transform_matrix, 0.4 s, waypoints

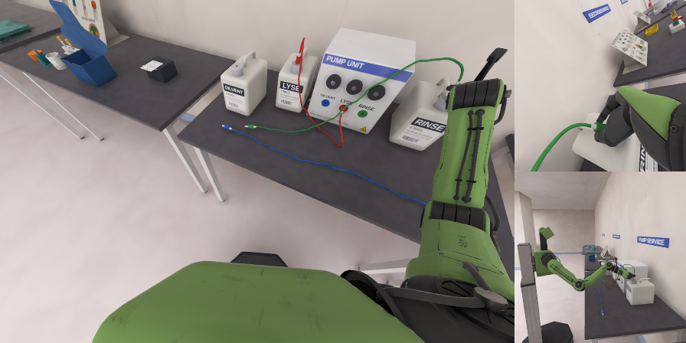R 659 -574 238, 92 -10 -37, -17 -97 -15, 4, tips 10 34 124, 16 62 126, 6 45 63, -10 43 56. Base. Head 4 58. Camera 119 4 548, 53 4 -85, 7 -100 0
matrix: 0.350 -0.167 0.922 0.659 -0.199 -0.975 -0.102 -0.574 0.916 -0.148 -0.374 0.238; gripper: 0.004; thumb: 0.010 0.034 0.124; index: 0.016 0.062 0.126; middle: 0.006 0.045 0.063; ring: -0.010 0.043 0.056
base: 0.000 0.000 0.000
head: 0.070 1.011

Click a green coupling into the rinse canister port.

matrix: 0.350 -0.166 0.922 0.660 -0.199 -0.975 -0.100 -0.573 0.915 -0.149 -0.374 0.232; gripper: 0.000; thumb: 0.012 0.043 0.122; index: 0.017 0.053 0.123; middle: 0.006 0.045 0.064
